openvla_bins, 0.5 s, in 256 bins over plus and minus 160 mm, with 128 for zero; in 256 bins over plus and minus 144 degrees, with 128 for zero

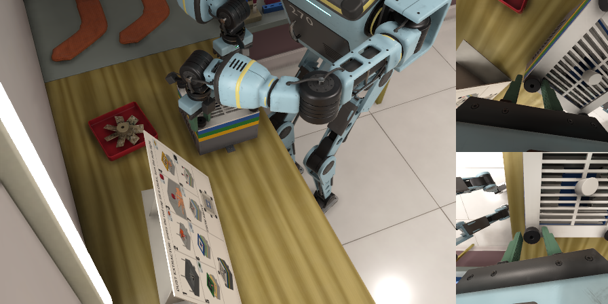R 14 -256 1545, 0 59 81, -82 47 -34, 40. L -77 -85 1423, -1 58 81, 67 -60 43, 40. Base. Camera 1240, 0 -59 -81

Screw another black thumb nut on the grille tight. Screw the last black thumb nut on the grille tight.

128 128 128 128 96 84 92 128 128 128 129 96 84 92 128 128 128
